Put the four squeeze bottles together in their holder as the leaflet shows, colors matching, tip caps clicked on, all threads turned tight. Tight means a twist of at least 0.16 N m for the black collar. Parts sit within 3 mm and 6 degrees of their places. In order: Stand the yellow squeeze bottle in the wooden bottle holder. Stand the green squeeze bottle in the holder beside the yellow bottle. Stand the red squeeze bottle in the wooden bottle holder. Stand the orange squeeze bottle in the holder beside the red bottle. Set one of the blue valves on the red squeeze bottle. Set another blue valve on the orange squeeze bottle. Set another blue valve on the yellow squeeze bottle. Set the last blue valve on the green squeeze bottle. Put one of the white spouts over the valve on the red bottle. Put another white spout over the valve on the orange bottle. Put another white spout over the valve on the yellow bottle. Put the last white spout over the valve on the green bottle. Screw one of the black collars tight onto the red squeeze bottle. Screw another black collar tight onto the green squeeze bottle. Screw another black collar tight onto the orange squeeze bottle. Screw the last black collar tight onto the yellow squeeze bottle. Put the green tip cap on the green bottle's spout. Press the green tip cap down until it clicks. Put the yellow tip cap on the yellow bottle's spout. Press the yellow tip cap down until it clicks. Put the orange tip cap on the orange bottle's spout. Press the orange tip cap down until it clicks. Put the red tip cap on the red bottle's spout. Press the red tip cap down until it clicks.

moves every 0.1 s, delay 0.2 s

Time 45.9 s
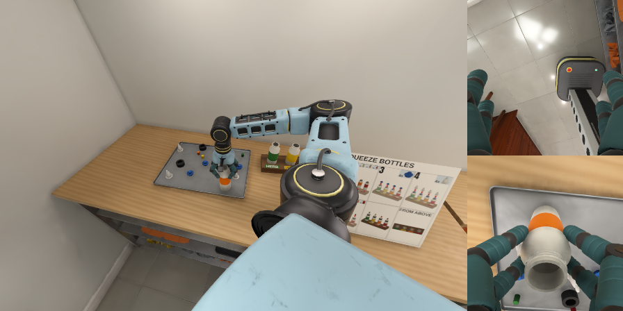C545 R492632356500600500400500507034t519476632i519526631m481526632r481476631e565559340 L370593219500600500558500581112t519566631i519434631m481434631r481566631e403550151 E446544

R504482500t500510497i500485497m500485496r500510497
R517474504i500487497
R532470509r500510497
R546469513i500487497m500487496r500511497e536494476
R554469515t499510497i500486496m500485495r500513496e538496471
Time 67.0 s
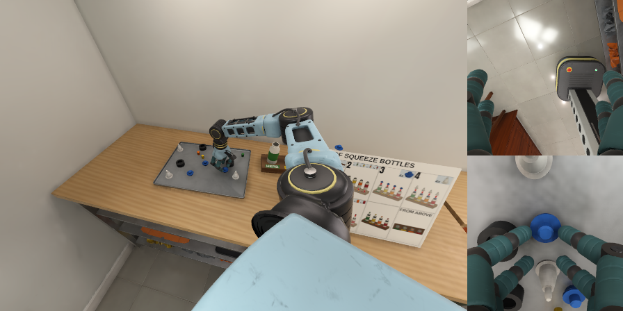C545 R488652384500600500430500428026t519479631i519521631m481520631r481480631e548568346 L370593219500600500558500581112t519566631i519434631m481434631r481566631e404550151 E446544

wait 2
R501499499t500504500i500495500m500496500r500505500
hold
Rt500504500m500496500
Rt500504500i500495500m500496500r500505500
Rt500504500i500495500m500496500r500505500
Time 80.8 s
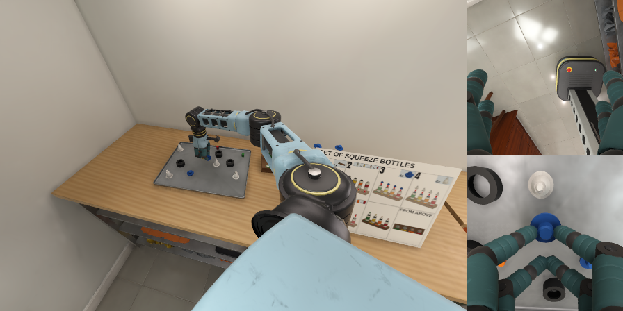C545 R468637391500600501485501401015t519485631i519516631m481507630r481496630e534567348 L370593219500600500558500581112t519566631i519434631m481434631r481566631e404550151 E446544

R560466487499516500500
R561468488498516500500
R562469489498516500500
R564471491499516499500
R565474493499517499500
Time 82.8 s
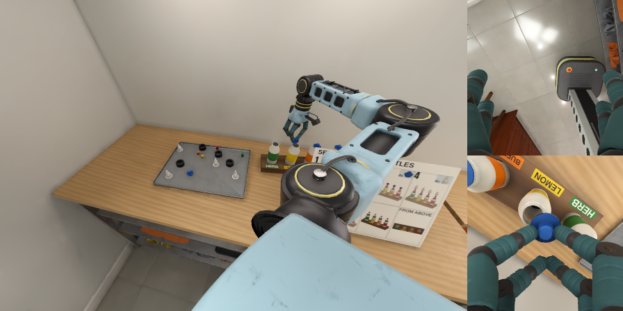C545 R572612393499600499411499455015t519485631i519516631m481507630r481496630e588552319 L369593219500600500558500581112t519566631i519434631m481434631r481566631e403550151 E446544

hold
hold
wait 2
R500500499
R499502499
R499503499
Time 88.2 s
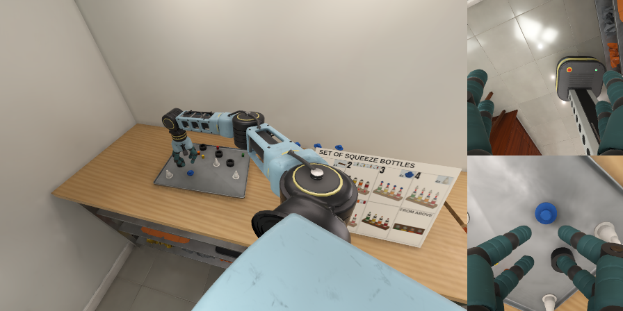C545 R446639380500600499410500457026t519479631i519521631m481521631r481480631e513571345 L370593219500600500558500581112t519566631i519434631m481434631r481566631e404550151 E446544

hold
hold
R501506499
R502514499
R502524499
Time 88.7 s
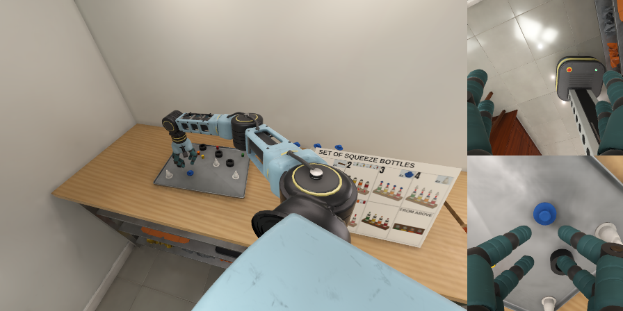C545 R445640380500600500410500457026t519479631i519521631m481521631r481480631e513571344 L370593219500600500558500581112t519566631i519434631m481434631r481566631e404550151 E446544

R502529499
R501528499
R502522499
R501513499
hold
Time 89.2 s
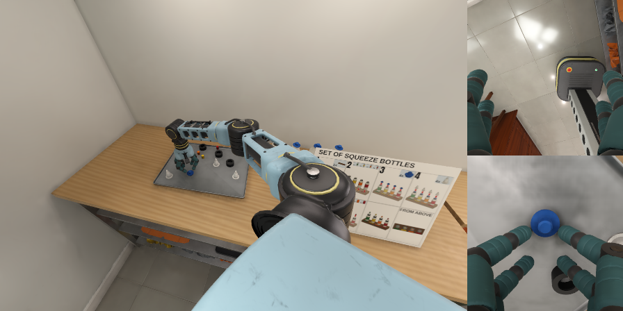C545 R446650380500600500410500457026t519479631i519521631m481521631r481480631e510576342 L370593219500600500558500581112t519566631i519434631m481434631r481566631e404550151 E446544

hold
hold
Rt500504500i500495500m500495500r500506500
hold
Rt500504500i500495500
Rt500504500i500495500m500495500r500506500
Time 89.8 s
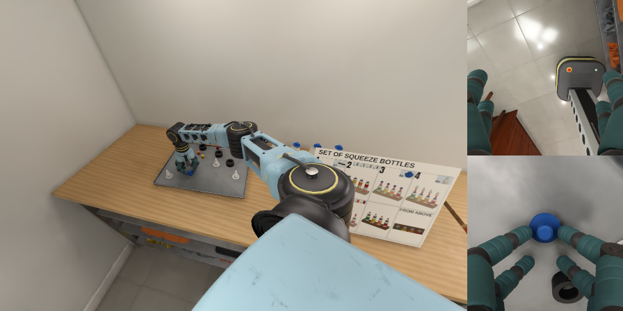C545 R446652380500600500410500457021t519481631i519519631m481518631r481483631e510576342 L370593219500600500558500581112t519566631i519434631m481434631r481566631e404550151 E446544

Rt500504500i500495500m500495500r500506500
Rt500504500i500495500r500506500
Rt500499500i500499500m500495500r500506500
Ri500500499m500495500r500506500
Rm500495500r500505500
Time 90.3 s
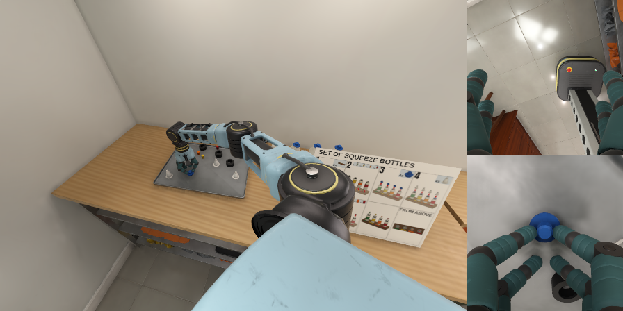C545 R446652380500600500410500457015t519484631i519515632m481512631r481491631e510576342 L370593219500600500558500581112t519566631i519434631m481434631r481566631e404550151 E446544

Rm500495500
Rm500495500
Rt500502499i500496499m500496498r500505497
Rt500506498i500490497m500491496r500511495
Rt500510496i500485494m500486492r500516491
Rt500510497
hold
R502498499
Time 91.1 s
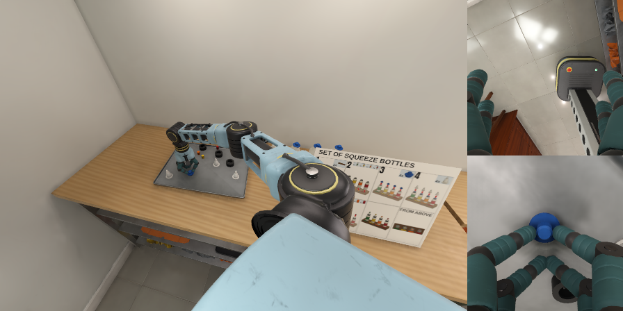C545 R446652380500600500410500457015t519484631i519515631m481507631r481496631e510576342 L370593219500600500558500581112t519566631i519434631m481434631r481566631e404550151 E446544

R502491499
R505483500
R518475502e523487510
R535472505e539483514
R550473507
R559475509
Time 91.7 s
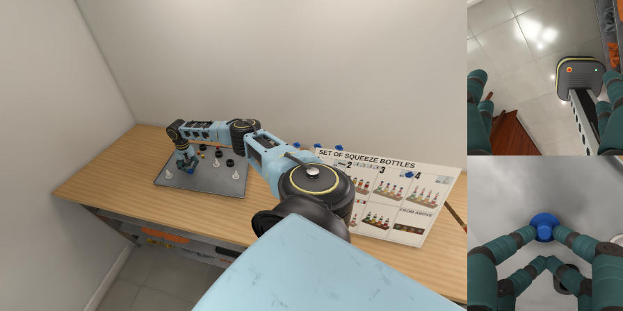C545 R449646380500600500410500457015t519484631i519515631m481507631r481496631e518573345 L370593219500600500558500581112t519566631i519434631m481434631r481566631e404550151 E446544

R563477509
R564477509
R564477509
R564477509
R564478509
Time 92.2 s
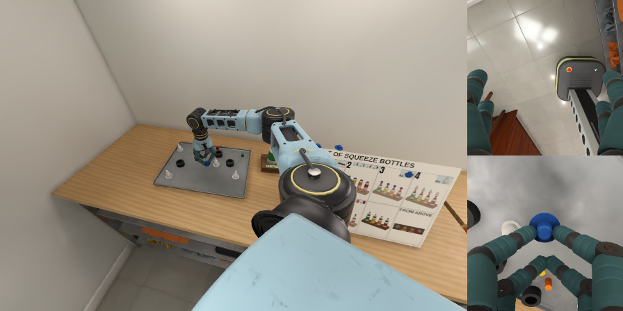C545 R473636384499600501410500457015t519484631i519515631m481507631r481496631e542566347 L370593219500600500558500581112t519566631i519434631m481434631r481566631e404550151 E446544

R564478509
R564478509
R564477509
R563477509
R563477509
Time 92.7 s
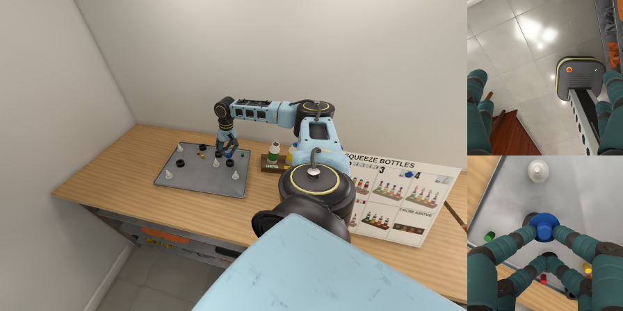C545 R499627388499600500410500457015t519484631i519515631m481507631r481496631e563560342 L370593219500600500558500581112t519566631i519434631m481434631r481566631e403550151 E446544

R563477509
R563477509
R563477509e526493480
R562478509
R560481508
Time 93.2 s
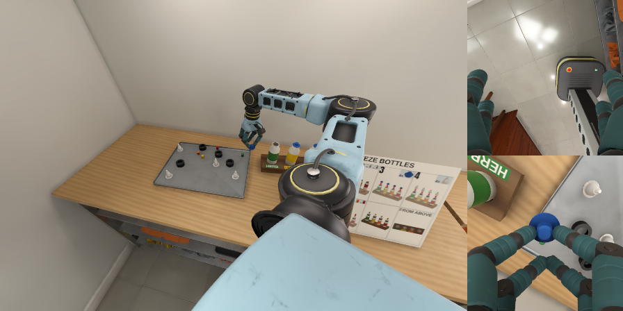C545 R526617392499600500410499457015t519484631i519515631m481507631r481496631e576554333 L370593219500600500558500581112t519566631i519434631m481434631r481566631e403550151 E446544

R555486507
R540497505
R524507503
R510509501501500499500
hold
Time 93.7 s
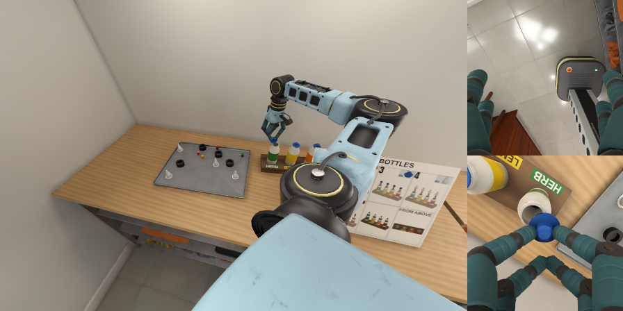C545 R548612396499600500410499457015t519484631i519515631m481507631r481496631e582553327 L369593219500600500558500581112t519566631i519434631m481434631r481566631e403550151 E446544

hold
hold
hold
hold
hold
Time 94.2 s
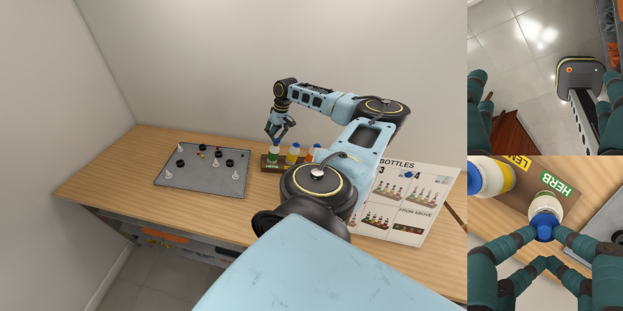C545 R550614396500600500410500457015t519484631i519515631m481507631r481496631e582553327 L369593219500600500558500581112t519566631i519434631m481434631r481566631e403550151 E446544

R500499498
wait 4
R500502499
R500504498
R500506498
R500506498
R501506498
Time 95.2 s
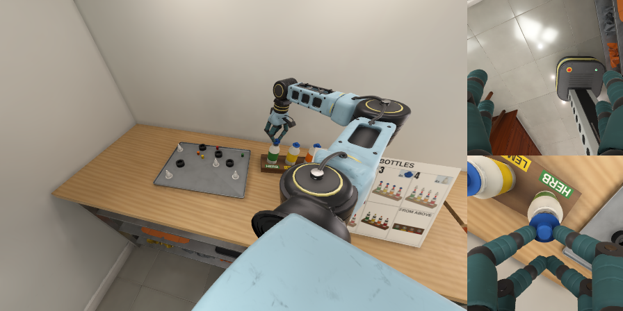C545 R549615396500600501410500457015t519484631i519515631m481507631r481496631e582553326 L369593219500600500558500581112t519566631i519434631m481434631r481566631e403550151 E446544

R500506499
R500506499
R500505499
hold
R501501498
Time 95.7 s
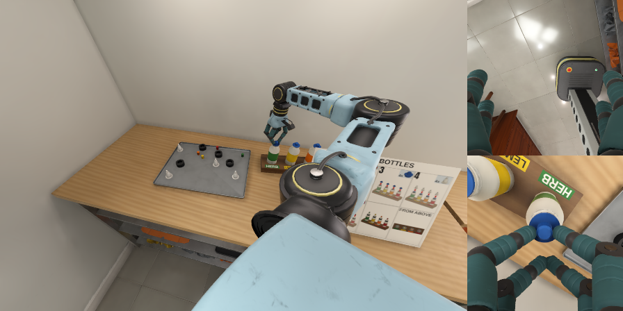C545 R549618396500600500410500457015t519484631i519515631m481507631r481496631e582553327 L369593219500600500558500581112t519566631i519434631m481434631r481566631e403550151 E446544

R500499499
hold
hold
R501499499
hold
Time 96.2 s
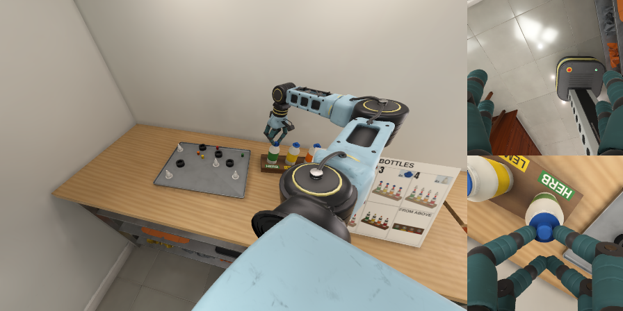C545 R549618396500600500410500457015t519484631i519515631m481507631r481496631e582553327 L369593219500600500558500581112t519566631i519434631m481434631r481566631e403550151 E446544

hold
Rt500509497m500488494r500513494
Rt500504498i500492497m500496497r500504497
Rt500496500i500503500m500510500r500489500
R500498499t500492500i500508500m500516500r500481500
R499490498t500492501i500510501m500516501r500482501
R495482496
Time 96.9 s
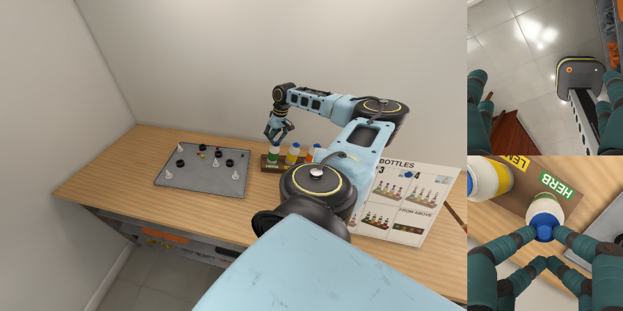C545 R549618396500600500410500457017t519483631i519515631m481510630r481492630e582553327 L369593219500600500558500581112t519566631i519434631m481434631r481566631e403550151 E446544

R480481489t500498500i500504500r500494500
R463487482
R449500476
R442513474
R440522472
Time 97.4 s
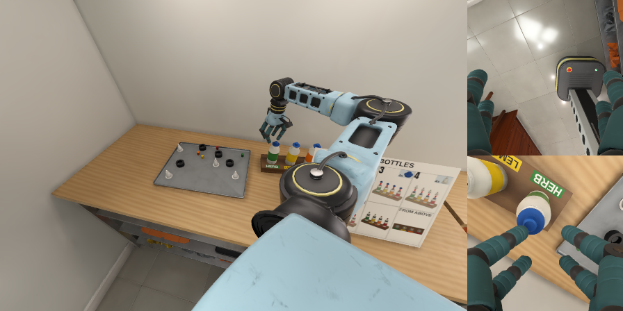C545 R541613392500600501410501457032t519476631i519524631m481524631r481476631e582552327 L369593219500600500558500581112t519566631i519434631m481434631r481566631e403550151 E446544

R441527472499500501500
R442529472
R444532473
R450537476
R458540479
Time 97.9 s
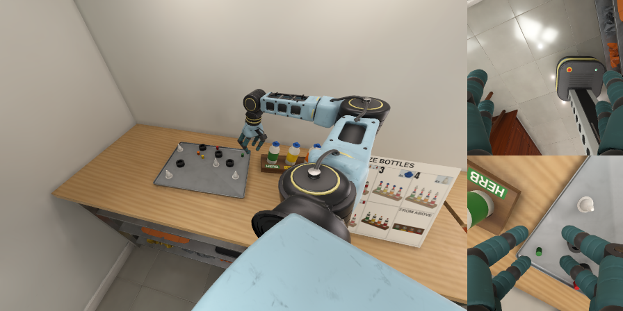C545 R516623381500600500410500457033t519476631i519524631m481524631r481476631e574555335 L370593219500600500558500581112t519566631i519434631m481434631r481566631e403550151 E446544

R473538486
R486530492
R496519497
hold
hold
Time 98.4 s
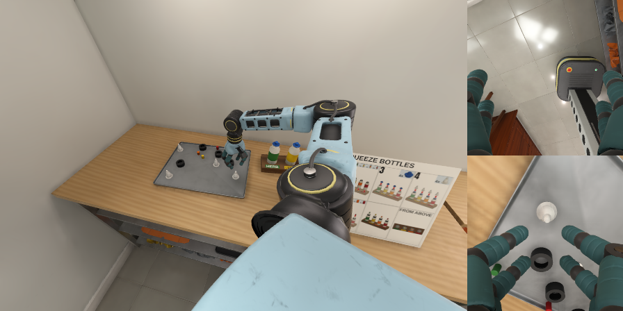C545 R503638375500600500410500457033t519476631i519524631m481524631r481476631e567559340 L370593219500600500558500581112t519566631i519434631m481434631r481566631e404550151 E446544

hold
hold
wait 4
R501507500
R501515500
R501527500
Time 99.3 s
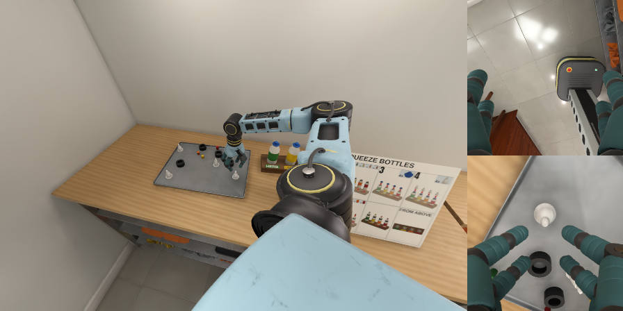C545 R502640375500600500410500457033t519476631i519524631m481524631r481476631e566560340 L370593219500600500558500581112t519566631i519434631m481434631r481566631e403550151 E446544

R500534499
R500532499500500500500
R501526499
R501515499
hold
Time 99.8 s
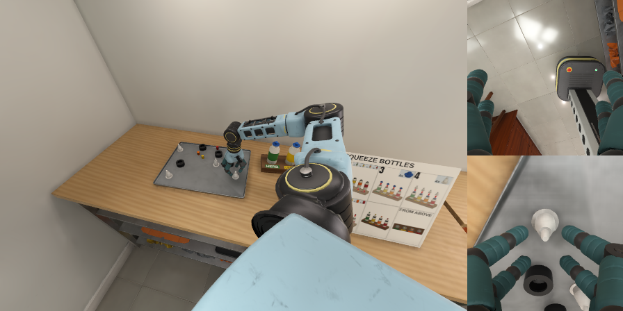C545 R502651375500600500410500457033t519476631i519524631m481524631r481476631e562563342 L370593219500600500558500581112t519566631i519434631m481434631r481566631e403550151 E446544

hold
hold
Rt500505500i500495500m500495500r500505500
hold
Rt500505500m500495500r500505500
Rt500505500i500495500m500495500r500505500
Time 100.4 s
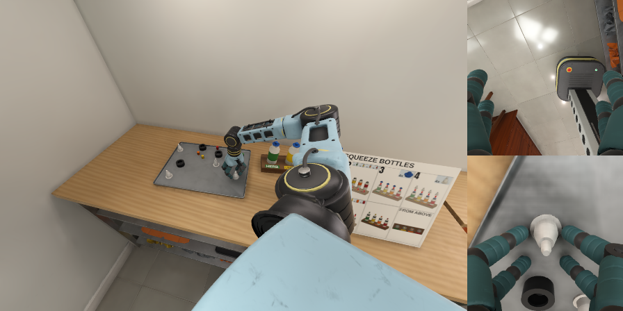C545 R503654375500600500410500457029t519478631i519523631m481522631r481478631e562564342 L370593219500600500558500581112t519566631i519434631m481434631r481566631e403550151 E446544

Rt500505500i500495500m500495500r500505500
Rt500502500i500498500m500495500r500505500
Rt500499500i500500499m500495500r500505500
Rm500495500r500505500
Rm500495500r500505500
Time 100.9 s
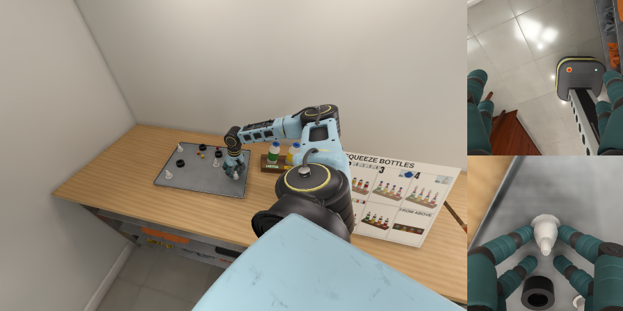C545 R503654375500600500410500457021t519482631i519519632m481515631r481485631e562564342 L370593219500600500558500581112t519566631i519434631m481434631r481566631e403550151 E446544

Rm500495500r500505500
Ri500501500m500495500r500505500
Rm500495500r500505500
Rm500495500r500505500
Rt500505499i500495499m500495498r500504498
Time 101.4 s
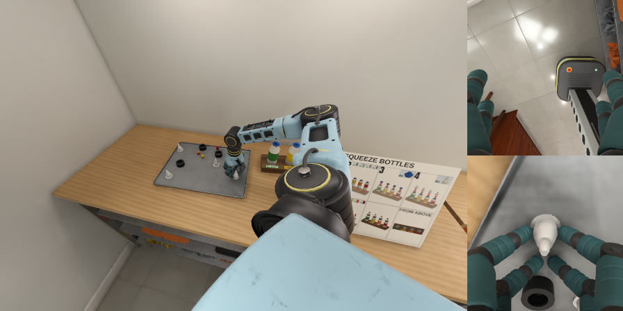C545 R503654375500600500410500457023t519481631i519520631m481508631r481492631e562564342 L370593219500600500558500581112t519566631i519434631m481434631r481566631e403550151 E446544

Rt500509497i500488497m500490495r500510495
Rt500503500i500499501m500497500r500503500
Rt500503499i500496499m500494498r500506498
Rt500506498i500490497m500489495r500511495
Rt500509496i500485494m500484491r500516491
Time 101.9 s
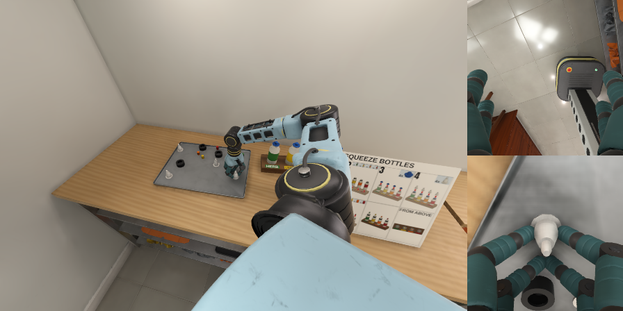C545 R503654375500600500410500457021t519483631i519520631m481506631r481493631e562564342 L370593219500600500558500581112t519566631i519434631m481434631r481566631e403550151 E446544

Rr500515492
R500498499i500485494m500484492r500516492
R500490499
R501478499i500486495
R503461500
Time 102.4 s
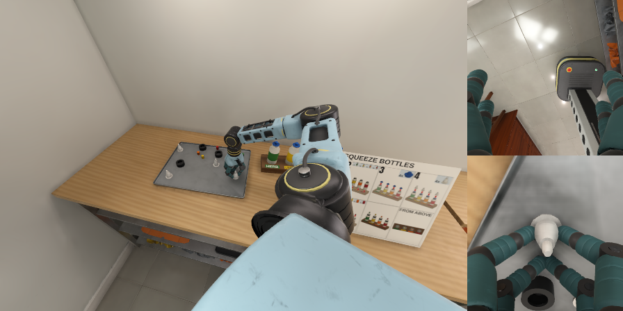C545 R502654375500600500410500457018t519484630i519518630m481505631r481495631e562563342 L370593219500600500558500581112t519566631i519434631m481434631r481566631e403550151 E446544

R506447500
R512438500500501500500
R520435501500502500500
R532439503499504500500e528485482
R543446505499506499500e531488477
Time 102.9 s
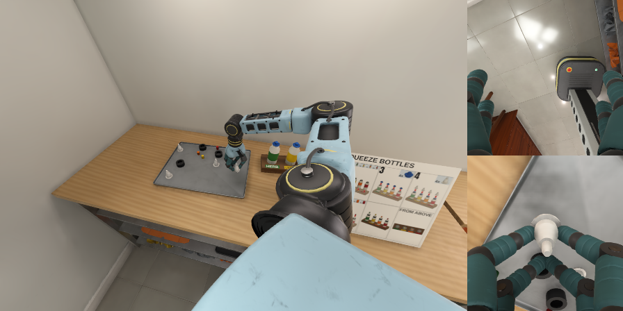C545 R505635375500600500410500457018t519484630i519518630m481505631r481495631e570557338 L370593219500600500558500581112t519566631i519434631m481434631r481566631e403550151 E446544

R555458506499507499500e532491473
R563470506500508500500
R569481507500508500500
R571487507500509500500
R571490508499509499500
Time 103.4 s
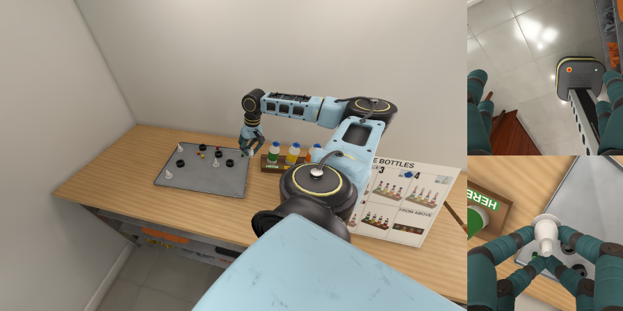C545 R525616378499600500406499466018t519484630i519518630m481505631r481495631e584552325 L370593219500600500558500581112t519566631i519434631m481434631r481566631e403550151 E446544

R571491508499509499500
R571492508500509499500
R571492507500509499500
R571492507500509499500
R571491507500509499500e508500484
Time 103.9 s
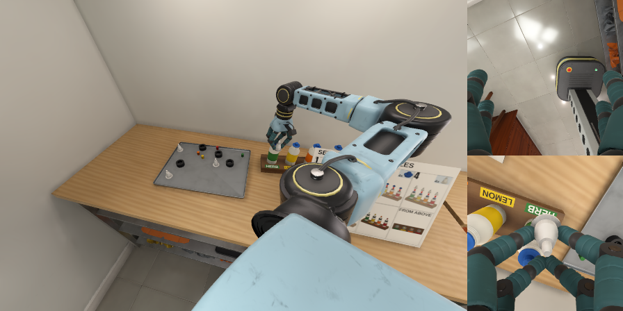C545 R555612382499600500402499478018t519484630i519518630m481505631r481495631e592549313 L369593219500600500558500581112t519566631i519434631m481434631r481566631e403550151 E446544

R572491507500509499500
R571491507501509499500
R571492508501509499500
R571492508501509499500
R571492508500509499500
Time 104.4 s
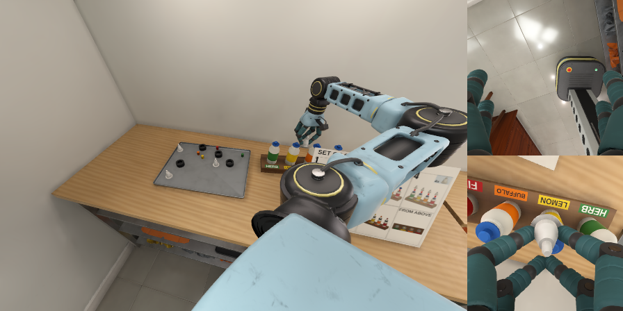C545 R585608385499600500400499491018t519484630i519518630m481505631r481495631e594549309 L369593219500600500558500581112t519566631i519434631m481434631r481566631e403550151 E446544

R570494507500508499500
R567501507500508499500
R560509507501507499500
R542516504501506498500
R523519502
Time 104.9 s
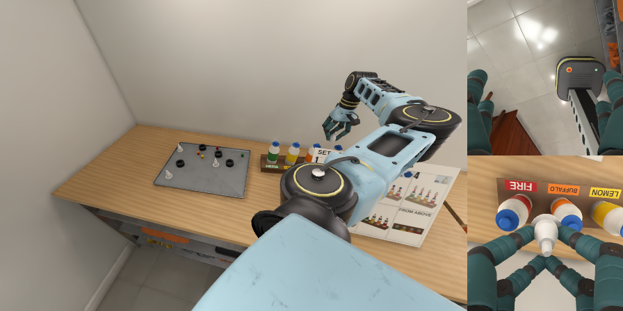C545 R614607388498600499400499504018t519484630i519518630m481505631r481495631e589551318 L369593219500600500558500581112t519566631i519434631m481434631r481566631e403550152 E446544

R508515501
hold
hold
hold
R500499499500500500500
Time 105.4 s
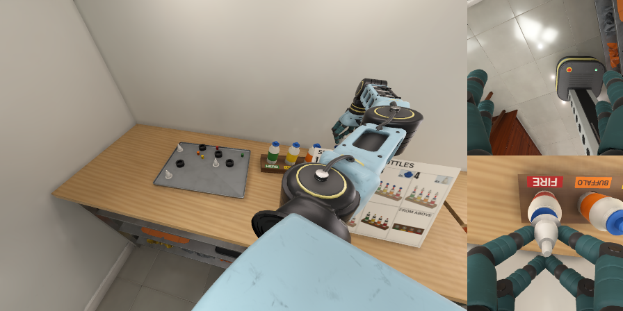C545 R622613389500600500400500508018t519484630i519518630m481505631r481495631e586554322 L369593219500600500558500581112t519566631i519434631m481434631r481566631e403550151 E446544

hold
hold
Rt500508498i500485494
hold
hold
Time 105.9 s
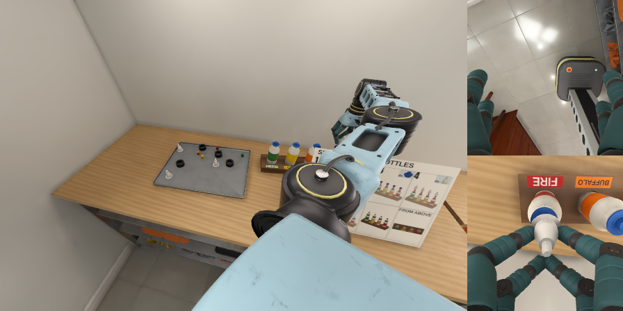C545 R622613389500600500400500508018t519484630i519518630m481505631r481495631e586554322 L369593219500600500558500581112t519566631i519434631m481434631r481566631e403550151 E446544

R500499498
hold
hold
hold
R501500498
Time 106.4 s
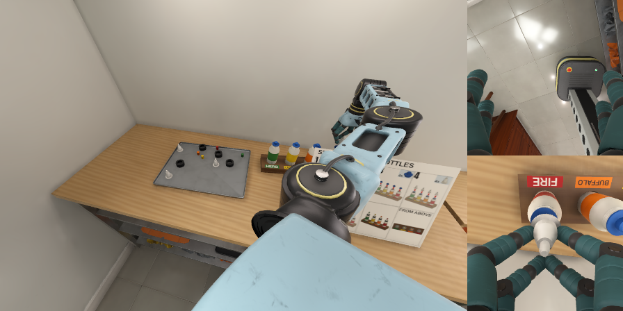C545 R622613389500600500400500508018t519483631i519518630m481505631r481495631e586554322 L369593219500600500558500581112t519566631i519434631m481434631r481566631e403550151 E446544

R501502497
R501504497
R501505497
R501505497
R501505498
R500505498
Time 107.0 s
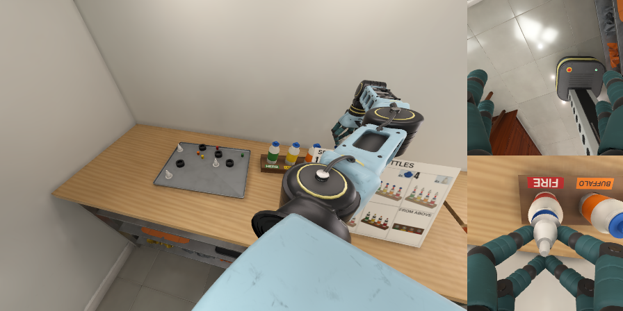C545 R623615389500600500400500508018t519483631i519518630m481505631r481495631e587555321 L369593219500600500558500581112t519566631i519434631m481434631r481566631e403550151 E446544

R500505499
R500505499
R500505499
R500504499
hold
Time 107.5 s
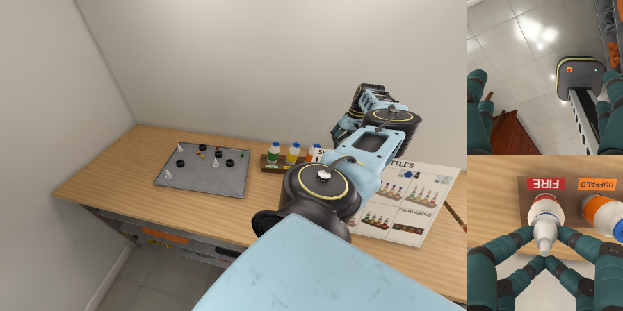C545 R623617389500600500400500508018t519483631i519518630m481505631r481495631e587556322 L369593219500600500558500581112t519566631i519434631m481434631r481566631e403550151 E446544

hold
hold
hold
Rt500505499i500493498m500492497r500508497
Rt500499500i500499500m500501500r500501500
Rt500498500i500502500m500502500r500498500
